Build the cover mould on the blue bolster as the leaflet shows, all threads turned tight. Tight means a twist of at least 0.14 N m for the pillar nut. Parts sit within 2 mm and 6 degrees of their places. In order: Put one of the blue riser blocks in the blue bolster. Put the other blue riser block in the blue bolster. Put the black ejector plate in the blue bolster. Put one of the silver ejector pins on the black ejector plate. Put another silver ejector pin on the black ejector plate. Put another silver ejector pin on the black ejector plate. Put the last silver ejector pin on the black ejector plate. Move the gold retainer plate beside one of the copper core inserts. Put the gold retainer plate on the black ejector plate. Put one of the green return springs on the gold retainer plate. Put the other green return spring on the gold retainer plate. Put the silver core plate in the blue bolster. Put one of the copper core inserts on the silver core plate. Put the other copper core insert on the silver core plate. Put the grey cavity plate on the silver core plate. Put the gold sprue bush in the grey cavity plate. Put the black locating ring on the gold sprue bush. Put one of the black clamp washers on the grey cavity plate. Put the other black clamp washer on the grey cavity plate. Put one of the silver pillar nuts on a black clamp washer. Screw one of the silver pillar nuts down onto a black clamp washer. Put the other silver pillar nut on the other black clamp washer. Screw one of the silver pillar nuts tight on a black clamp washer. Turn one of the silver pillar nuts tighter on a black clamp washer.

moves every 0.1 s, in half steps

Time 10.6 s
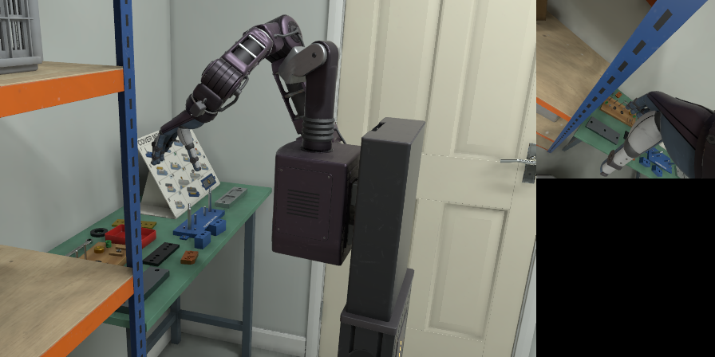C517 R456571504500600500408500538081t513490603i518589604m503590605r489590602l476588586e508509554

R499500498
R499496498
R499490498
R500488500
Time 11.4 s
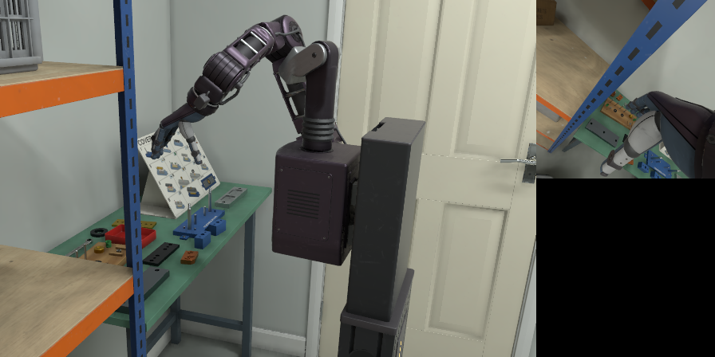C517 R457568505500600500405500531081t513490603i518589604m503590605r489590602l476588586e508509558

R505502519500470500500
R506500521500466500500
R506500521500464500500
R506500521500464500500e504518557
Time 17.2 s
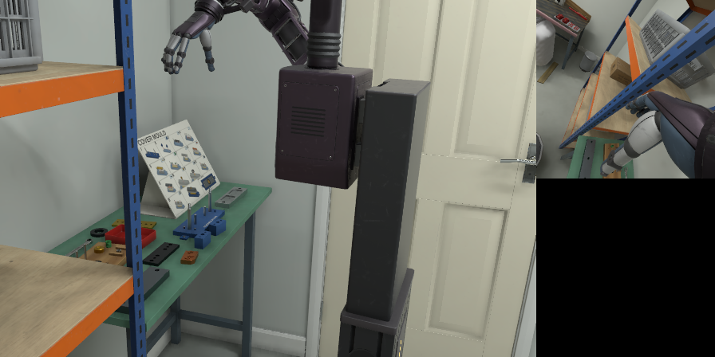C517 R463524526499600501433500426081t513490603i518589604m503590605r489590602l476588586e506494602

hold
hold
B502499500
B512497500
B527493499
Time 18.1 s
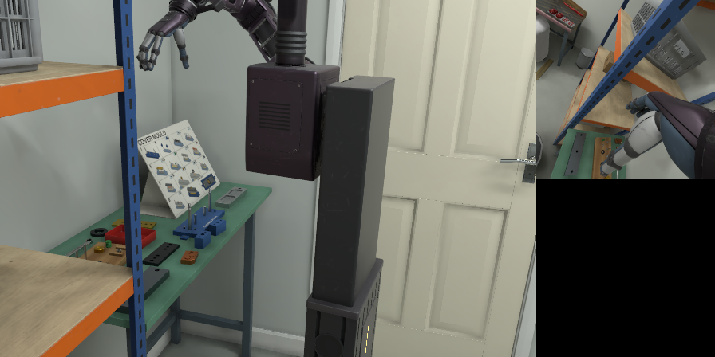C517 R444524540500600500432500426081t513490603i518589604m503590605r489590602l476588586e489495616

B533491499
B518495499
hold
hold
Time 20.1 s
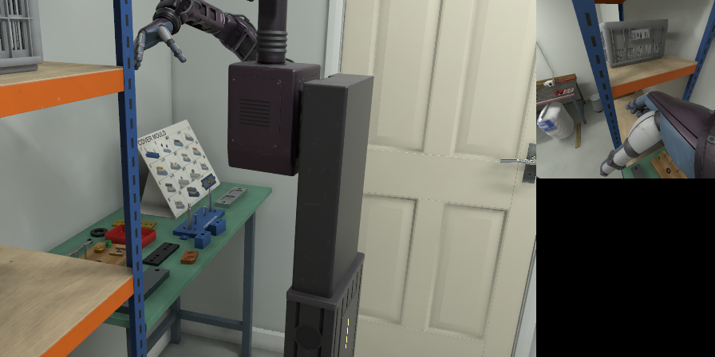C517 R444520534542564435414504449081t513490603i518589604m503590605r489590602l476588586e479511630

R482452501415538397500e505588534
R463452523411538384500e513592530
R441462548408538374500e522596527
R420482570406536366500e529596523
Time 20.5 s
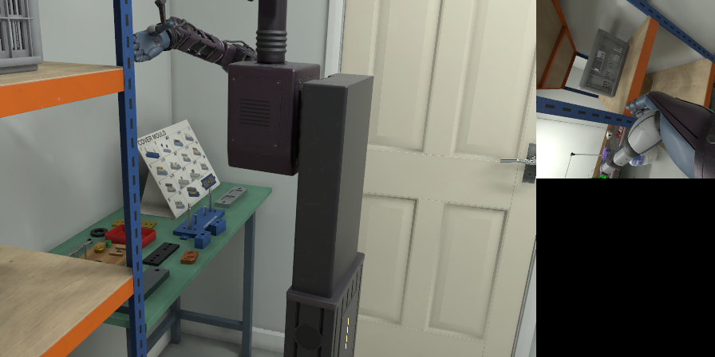C517 R436507539532470410423547457081t513490603i518589604m503590605r489590602l476588586e481531636

R406512593400532360500e538594518
R402548609397530356500e550590517
R407590620395528355500
R424630621394528359500
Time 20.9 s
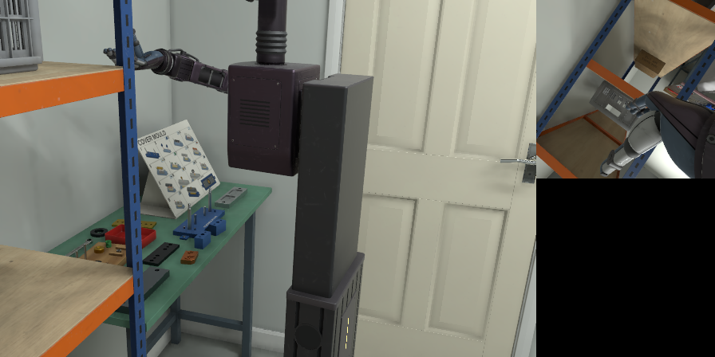C517 R412515565447424462474557422081t513490603i518589604m503590605r489590602l476588586e492550640

R448664612393532364500
R478688600395536370500
R511698582397538377500e572542498
R543696563403542386500e568524498
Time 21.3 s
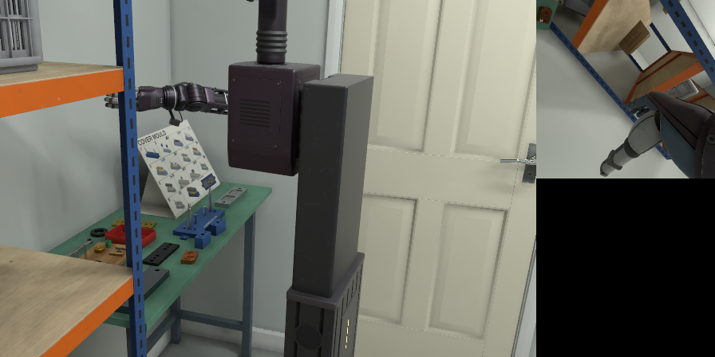C517 R405558590402502519481499402081t513490603i518589604m503590605r489590602l476588586e507563640

R569686545411546392500e566516498
R587668529422548399500e560510498
R600644515433548409500e553504497
R603618504444544420500e549500497
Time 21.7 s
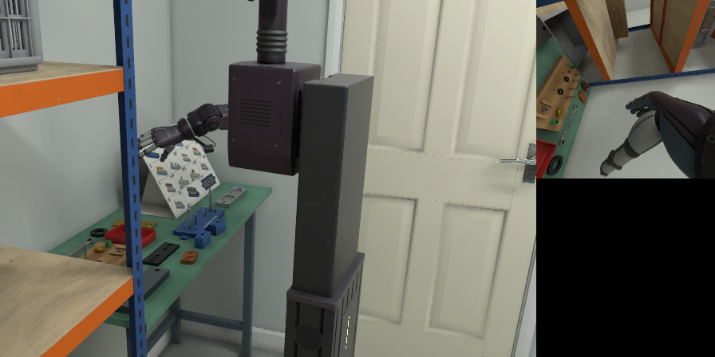C517 R421594597436573523442474423081t513490603i518589604m503590605r489590602l476588586e520565639

R597594498455540430500
R585572493465536441500
R571552493474530451500
R556534493481522464500e518498497
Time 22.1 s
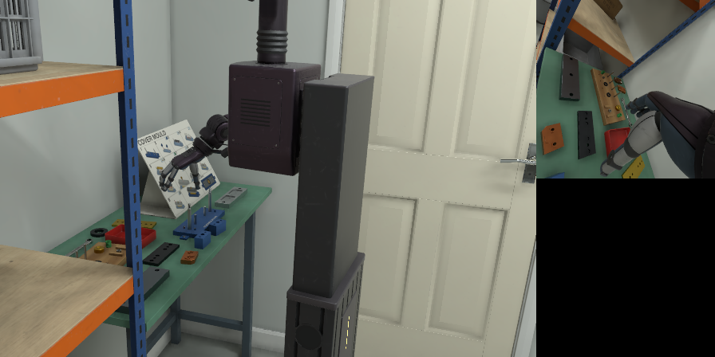C517 R445615596489599504412492454081t513490603i518589604m503590605r489590602l476588586e527564639

R536520494490514478500
R515510496497506488500
hold
hold
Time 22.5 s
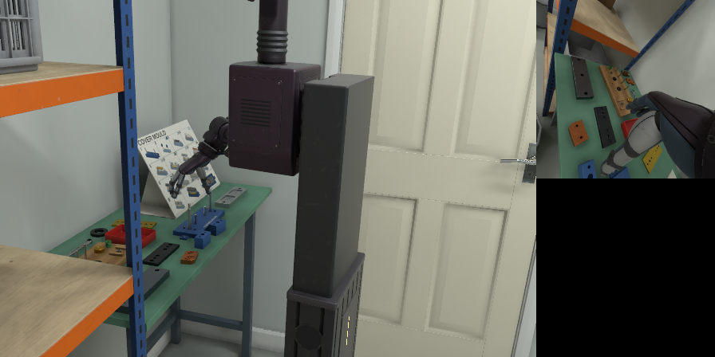C517 R450618595500600500409500460081t513490603i518589604m503590605r489590602l476588586e528565638

R499498498500500500500
hold
R499500498
Ri501500500r500493501l500499501
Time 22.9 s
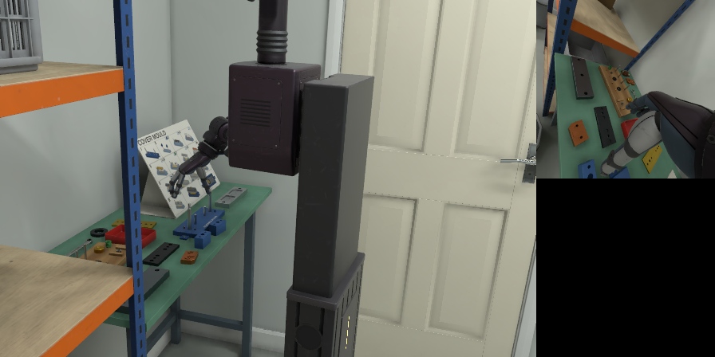C517 R451618595500600500409500460081t513490603i518589604m503590605r489590602l476588586e528564638

Rm501500500r500468497l501483506
Ri502500500m502500500r501447475l505457499
Rr502456458l506448476
Rr501479463l504467460
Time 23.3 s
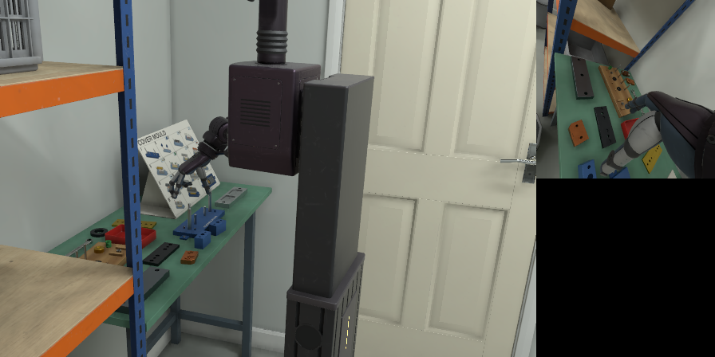C517 R450618595500600500409500460081t513490603i520589604m505590605r491537578l481543583e528565638

Rr500498480
Rr500500492l500501485
Rr501500496
R501504502500496500500t500505501i500494501m500495500r501500497
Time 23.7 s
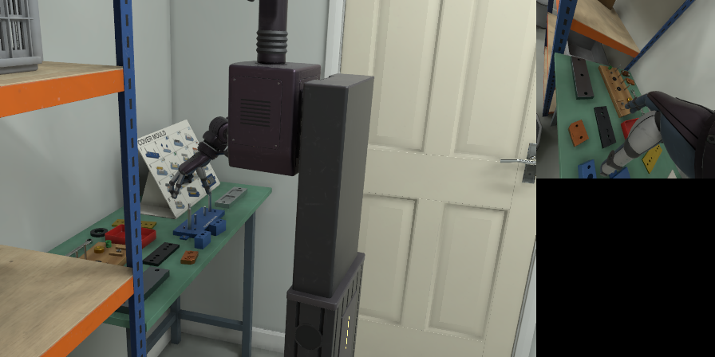C517 R450618595500600500409500459081t513490603i520588604m505589605r492534557l482533551e528565638

R502516506500488500500
R503528512500480500500t500505501m500495500
R504536515500472500500t500507501i500497500
R505542519500468500500t500518502i500492502m500493501r500500498l500500498
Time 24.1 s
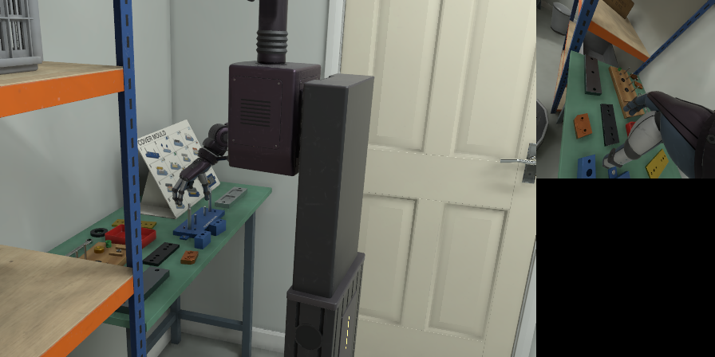C517 R451624598500600500415500447074t513496605i520582605m505584605r492534555l482533550e528564639

R506544521500468500500t499500500i500501500m500499500r499500500l501500500
R506542521500468500500t500494499r500500501
R505542519500468500500i500504499l500500501
R507544519502468499500
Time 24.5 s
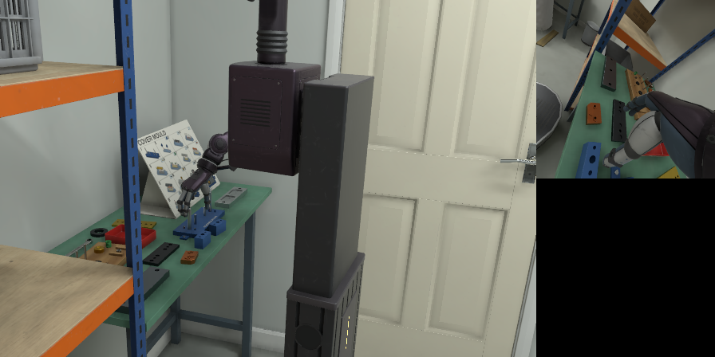C517 R453634604500600499433500426074t513496605i520583606m505583605r492534556l482533550e526566638

R507544519502466499500t500499500
R505542519501466502500
R505542519501466502500
R505540519500468500500
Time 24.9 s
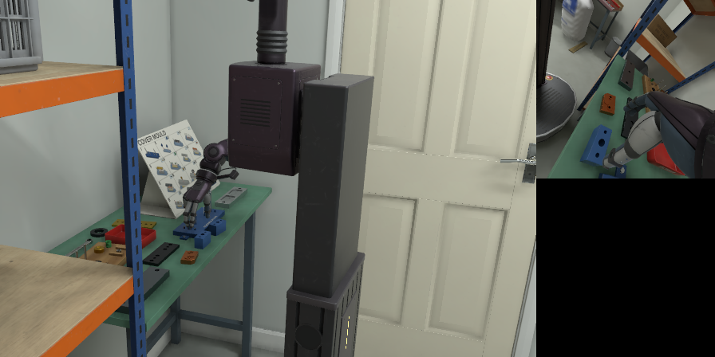C517 R454643608500600499451499413074t513496605i520583605m505583605r492534556l482533550e523572636

R505538517502472499500
R504530513502476499500
R505522509500482500500
R503512503500490500500
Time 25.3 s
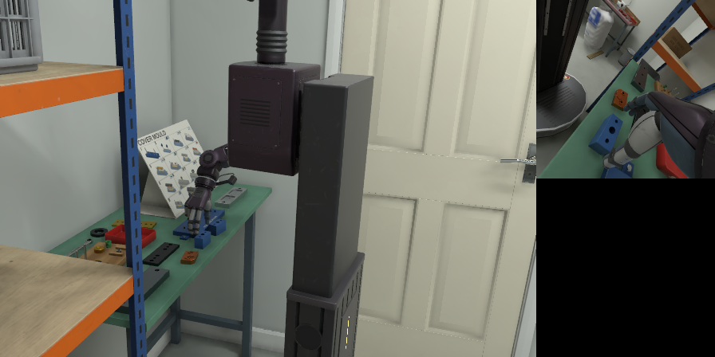C517 R455650611500600499467499405074t513496605i520583605m505583605r492534556l482533550e519576634

R501504502
R500500500
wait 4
R500500500
hold
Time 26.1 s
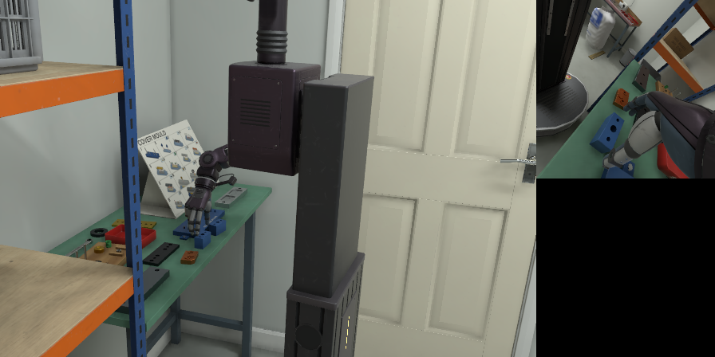C517 R455651611500600499469499405074t513496605i520583605m505583605r492534556l482533550e518577634

hold
R499498498
hold
R499502498
R500518500502502499500
R502534499502504499500
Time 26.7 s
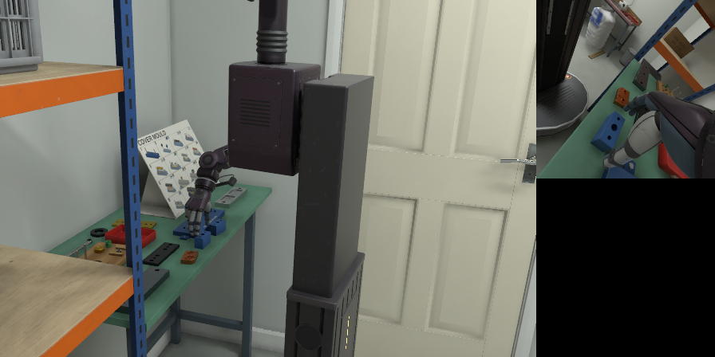C517 R455652612500600500468500405074t513496605i520583605m505583605r492534556l482533550e518577634

R501536498
R501530498
R499516498
hold
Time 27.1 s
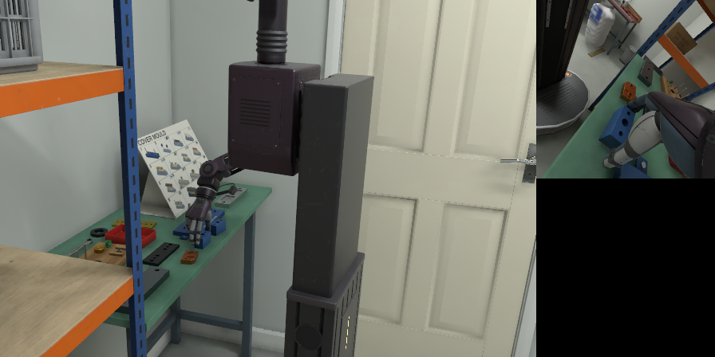C517 R456659612500600500467500406074t513496605i520583605m505583605r492534556l482533550e517581632

R499500498
Rt500505500i500495500m500494500
Rt500511500i500489500m500488500
Rt500510500i500489500m500488500
Rt500509500i500490500m500502500
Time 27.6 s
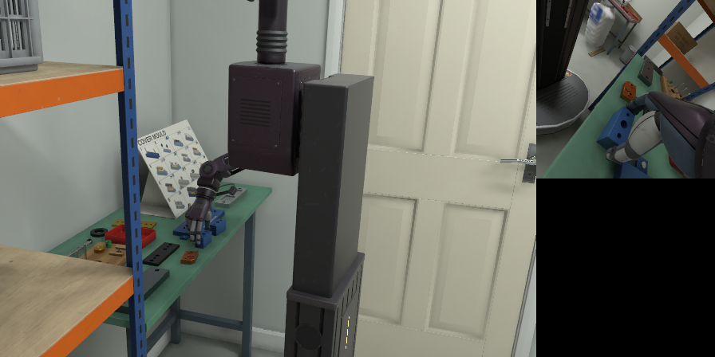C517 R456659612500600500467500406059t513504605i520575606m505575605r492534556l482533550e517581632

Rt500501500i500501500m500500499l500500499
Rt500510500i500498500m500495499r500500498l500500498
Rt501518499i499493500m500490499l501500498
Rt501518499i499491500m500491499r500500497l501500498
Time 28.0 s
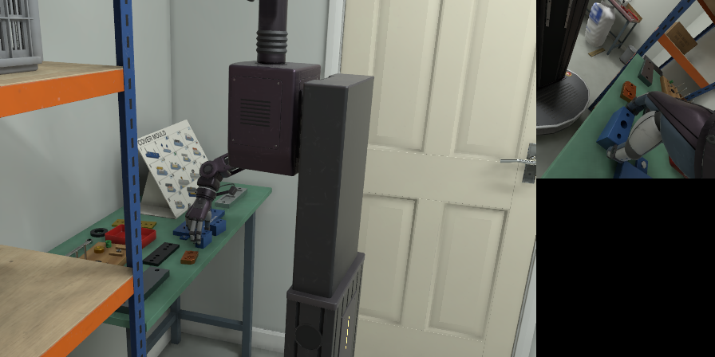C517 R456659612500600500467500406054t512506605i520573606m505573605r492534555l482533549e517581632

Rt501520497i499488499m500488498l501500498
Rr500500498
Rr500500498l500500498
Rt501521498i499490500m500490499r500500498
hold
Rr500500498l500500498
R501492498
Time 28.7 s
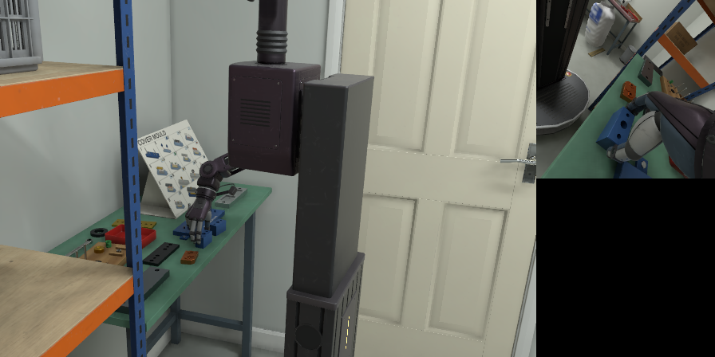C517 R456659612500600500467500406053t513506605i520572606m505572605r492534550l482533545e517581632

R500484500500502500500
R497478503500510500500r499501498l500501499
R494476508500520500500
R491474511500528500500
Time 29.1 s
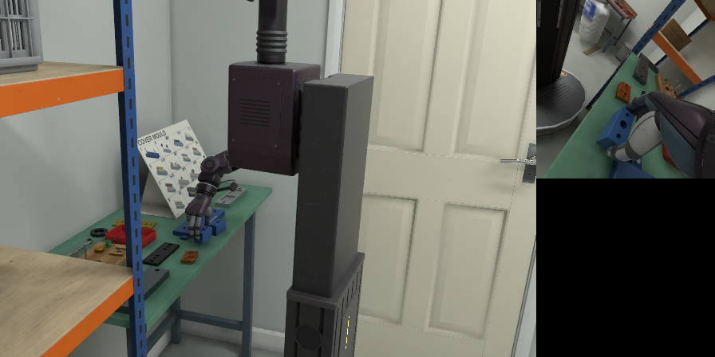C517 R455655613500600500460500408053t513507605i520572606m505572605r491534548l482534543e519578633

R489470513500532500500
R487466514501534502500
R488466516501536502500
R490468515500536500500
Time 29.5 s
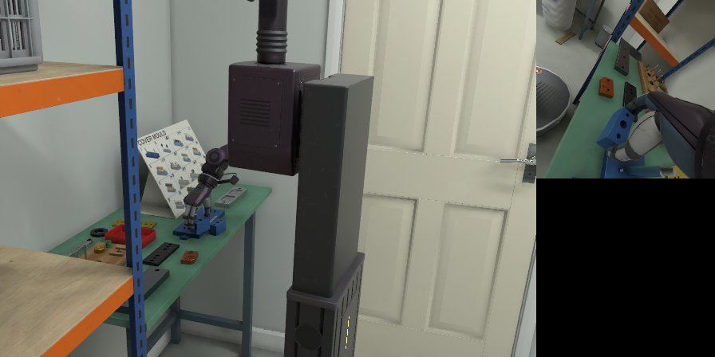C517 R453648617500600500438500422053t513507605i520572606m505572605r491535548l482534543e523573635

R490466515498536501500e514468513
R487466514500536500500
R487468514500536500500
R488468516500536500500
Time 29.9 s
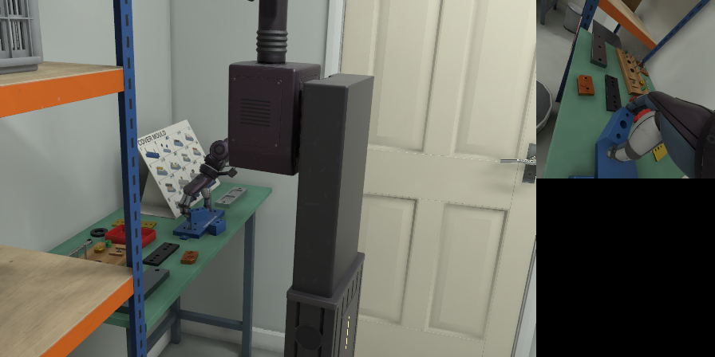C517 R450641620500600500419500442053t513507605i520572606m505572605r491535548l482534543e526567638

R490466515500536500500
R487466514500538500500
R487468514500538500500
R488470516500536500500
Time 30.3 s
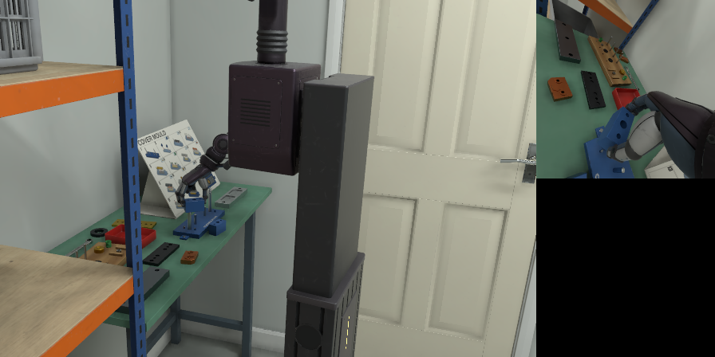C517 R447634624500600500406500467053t513507605i520572606m505572605r491535548l482534543e529562639

R490474515500536500500
R489482513500536500500
R489488513500536500500
R487494514500536500500
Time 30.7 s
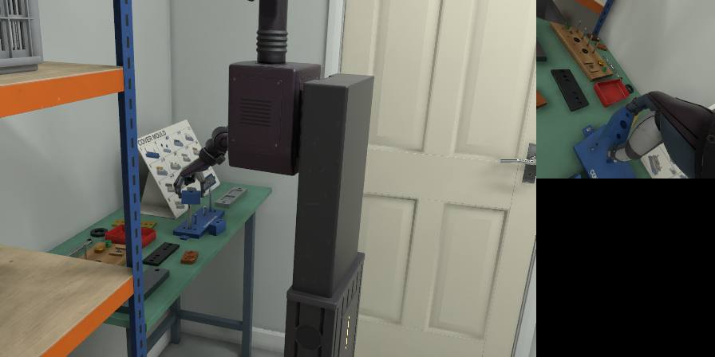C517 R445630628500600500401500490053t513507605i520572606m505572605r491535548l482534543e530562639

R487498514500536500500
R487502514500536500500
R489502513500532500500
R492504508500524500500
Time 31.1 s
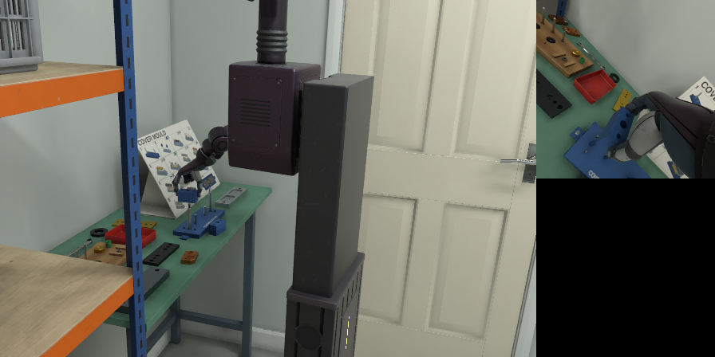C517 R443630632500600500402500520053t513507605i520572606m505572605r491535548l482534543e529566638

R495506505500516500500
R496504501500510500500
R499500498
hold
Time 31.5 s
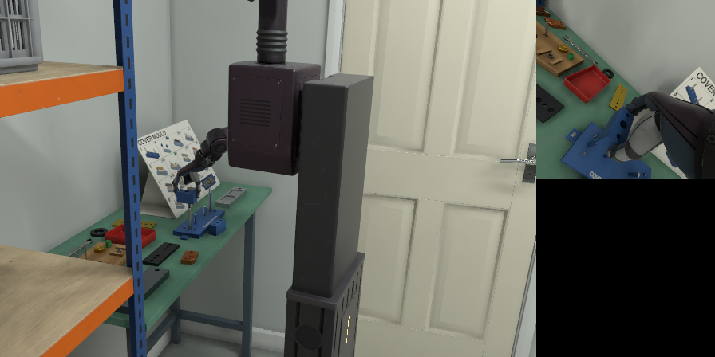C517 R442632633500600500404500528053t513507605i520572606m505572605r491535548l482534543e528568637

hold
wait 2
R507498496496500499500
R513498496493500498500
R512506497
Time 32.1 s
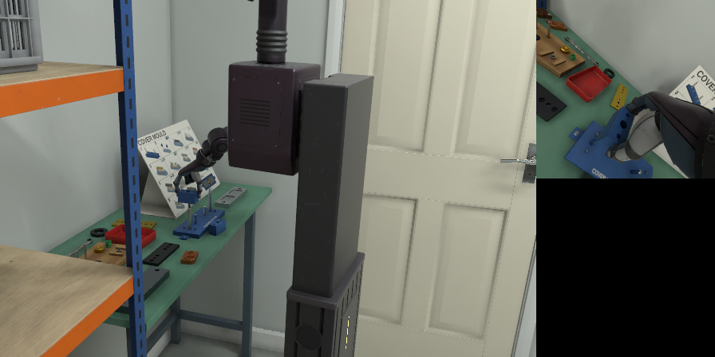C517 R443631632500600498404501528053t513507605i520572606m505572605r491535548l482534543e529567637

R503518497
R499524496
R499524498
R499526498
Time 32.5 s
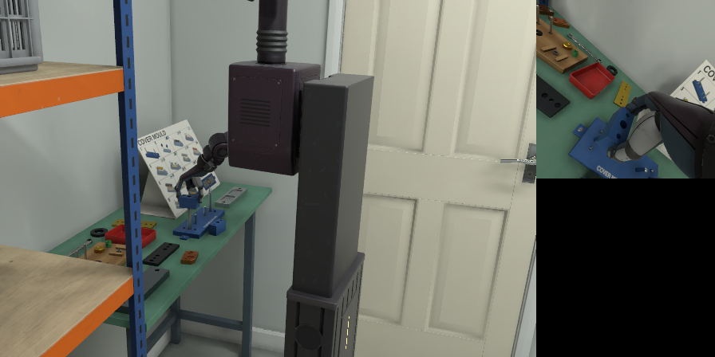C517 R444636632501600497404502527053t513507605i520572606m505572605r491535548l482534543e529569636

R499530498t502521498i500490499m499489498r500501499l500501499
R501542498
R501552498
R499554496
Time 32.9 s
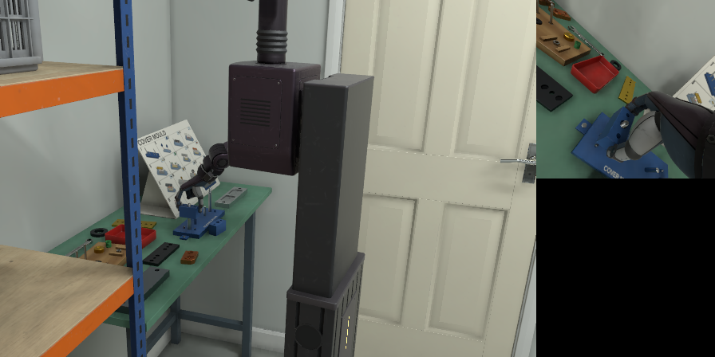C517 R444645632501600497404502528053t513507605i520572605m505572605r491535547l482535542e528575634

R499550496
R501538496
R501524496
R501510498
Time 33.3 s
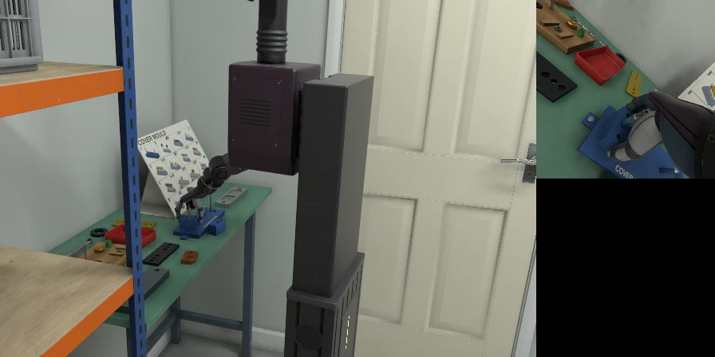C517 R444654632501600497404502528053t513507605i520572605m505572605r491535547l482535542e526580631

hold
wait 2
R499498498t501511499i500495500m500495499
Rt499500500i500499500m500499500
Rt500498500i500502500m500502500
